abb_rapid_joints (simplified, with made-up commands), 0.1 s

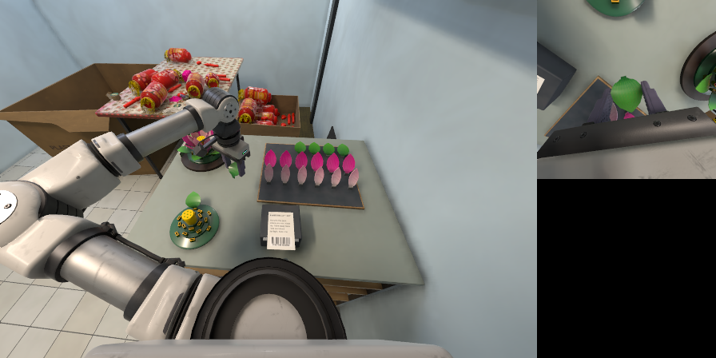R joints -76 103 82 118 77 89 -7, 655 111 135, 5 0 -100, 59 81 3, 50. Torso joints 581. Base. Head 0 50. Camera 247 0 568, 64 0 -77, 0 -100 0
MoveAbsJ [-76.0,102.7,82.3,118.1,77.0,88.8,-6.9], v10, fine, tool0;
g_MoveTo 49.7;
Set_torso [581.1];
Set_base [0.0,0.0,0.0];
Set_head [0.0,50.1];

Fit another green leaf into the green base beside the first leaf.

MoveAbsJ [-87.6,99.8,82.0,125.5,79.4,88.4,5.0], v500, fine, tool0;
g_MoveTo 44.3;
Set_base [0.0,0.1,0.0];
